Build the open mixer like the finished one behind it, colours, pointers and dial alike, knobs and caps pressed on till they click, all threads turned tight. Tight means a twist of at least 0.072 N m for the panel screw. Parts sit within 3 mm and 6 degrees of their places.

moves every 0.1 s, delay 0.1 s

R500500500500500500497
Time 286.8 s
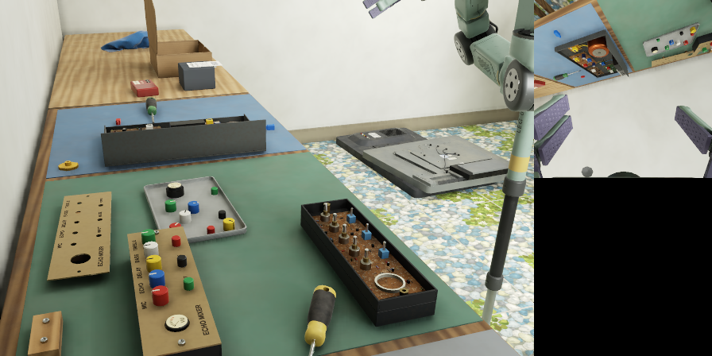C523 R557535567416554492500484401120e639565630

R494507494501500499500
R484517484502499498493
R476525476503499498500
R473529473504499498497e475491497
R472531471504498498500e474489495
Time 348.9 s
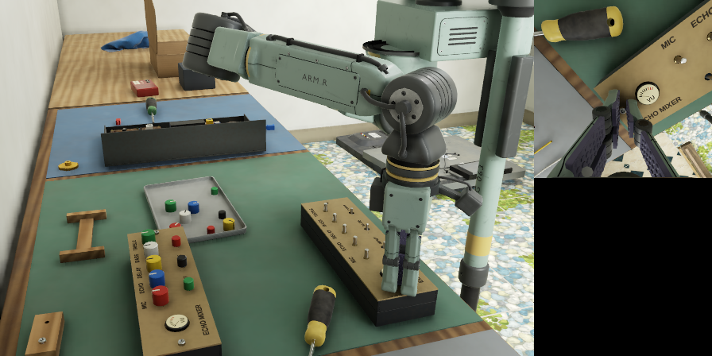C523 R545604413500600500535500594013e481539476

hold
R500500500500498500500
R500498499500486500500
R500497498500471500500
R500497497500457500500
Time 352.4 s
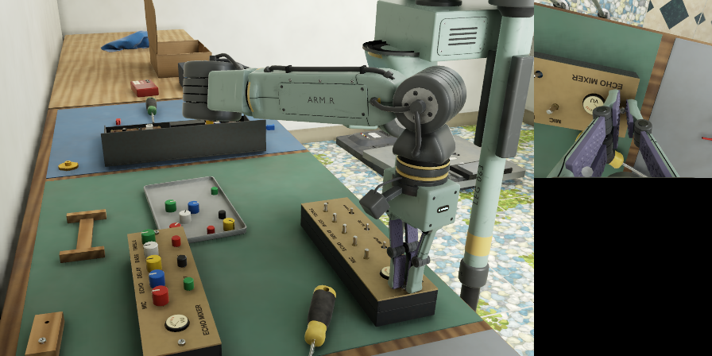C523 R548604413500600500530500404007e479553469

R500501497500554500500e503481504
R500501497500554500500
R499501497500554500500e503483504
R498501497500554500500
R498500498500553500500e504482505
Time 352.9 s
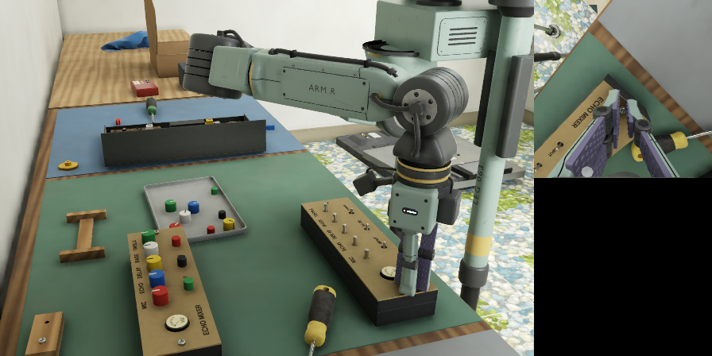C523 R548604411500600500435500424007e481544471

R498500498500554500500e501494502
R497501498500554500500
R497500499500553500500e499502501
R497500500500555501500e499503501
R497500500500553501500
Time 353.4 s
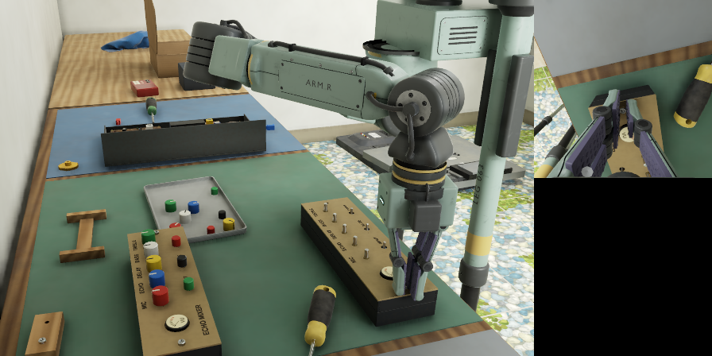C523 R547604410500600500401500513007e481542473

R498500501500554500500e499499503
R498500501500554500500
R498500502500554500500e498503502
R499500502500554500500e498503502
R499500502500553500500
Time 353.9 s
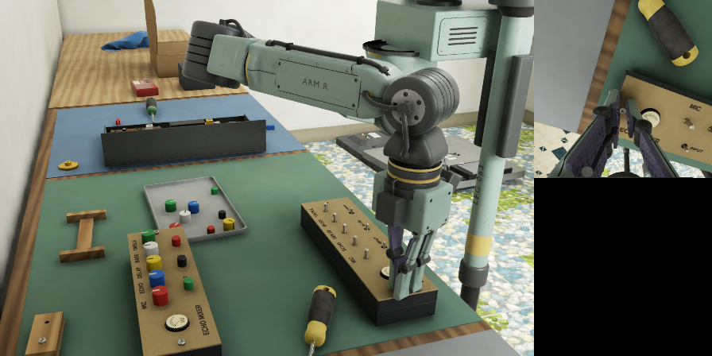C523 R545604411500600500457500590007e480542474

R500500502500546500500e500498502
R500500502500536500500e498506500
R500500501500520500500
hold
hold
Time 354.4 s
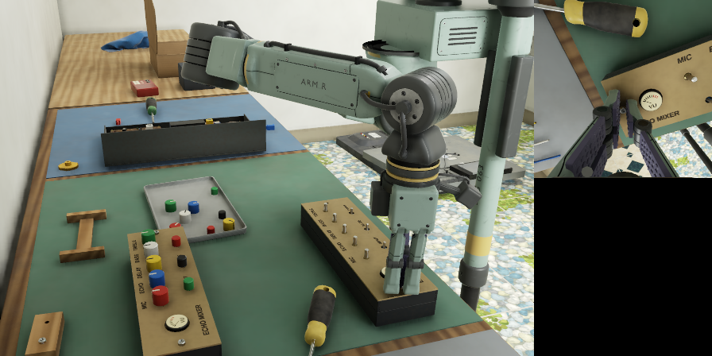C523 R545604412500600500508500600007e480542475

hold
R500500500500513500500
R500500501500525500500
R500500501500520500500
hold
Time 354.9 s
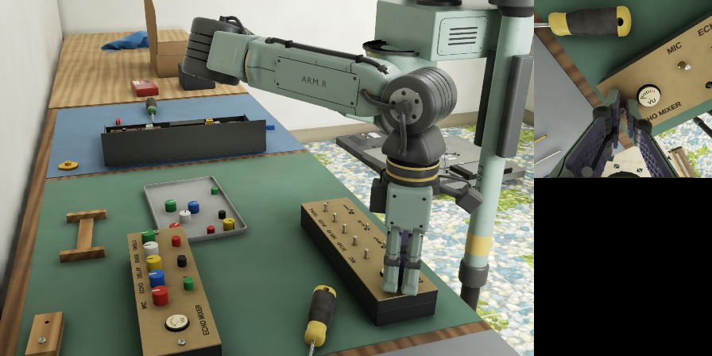C523 R545604413500600500531500595007e481540476

hold
R500500500500500500510
R500500500500500500506
hold
hold
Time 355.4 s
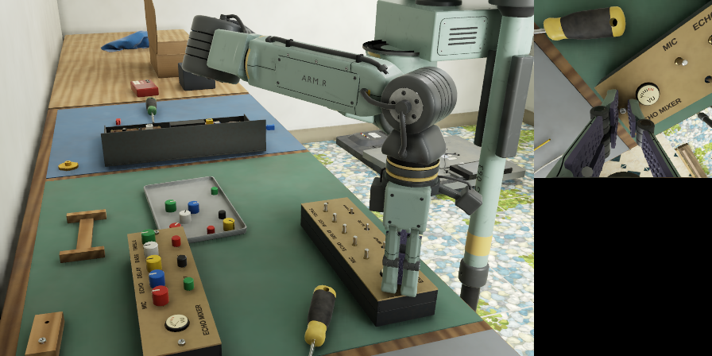C523 R545604413500600500532500595013e481540476

R500500500500498500500
R500499499500489500500
R500497498500478500500
R500497498500467500500
R500498498500460500500e498512495
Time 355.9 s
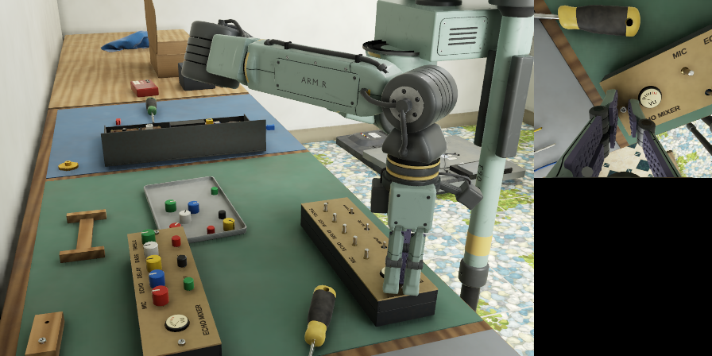C523 R545603412500600500502500600013e480543474

R500500498500457500500
R501501498500458500500
R501502498500463500500
R501503498500471500487
R500503499500483500500
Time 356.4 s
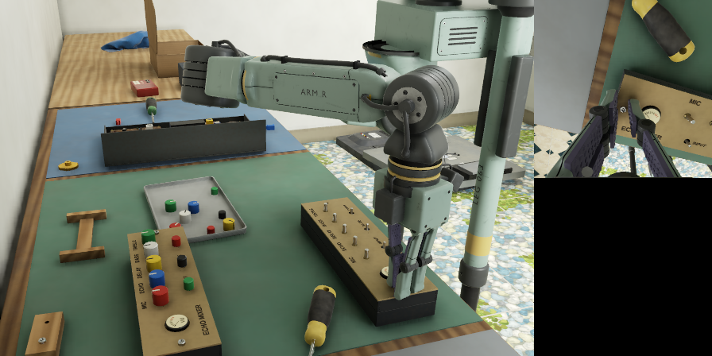C523 R546604411500600500437500578013e479551471

hold
hold
hold
hold
hold
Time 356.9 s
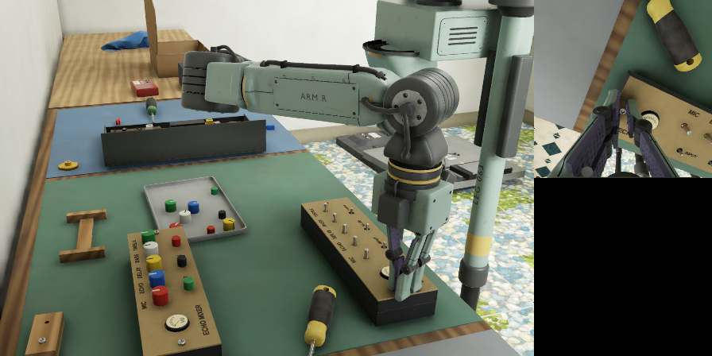C523 R546604411500600500433500574007e479552471

hold
R500500500500502500500
R500500500500509500500e501493502
R500500501500517500500
R500500501499525500500
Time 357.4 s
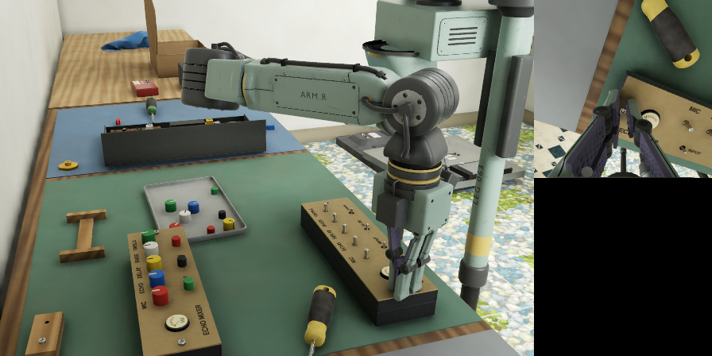C523 R546604411500600500443500582008e479550472

R500500501500531500500
R500500501500529500500
R500500501500522500500
R500500500500512500500
R500500500
